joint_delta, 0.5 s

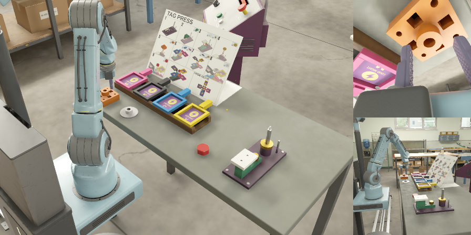R joints -40 23 5 117 -15 48 157, 370 300 64, 0 0 -100, -84 54 0, 50. Torso joints 454. Base. Camera -394 -836 952, 56 55 -62, 70 -72 0

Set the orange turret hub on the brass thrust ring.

R487520494515504459525491 B500500500
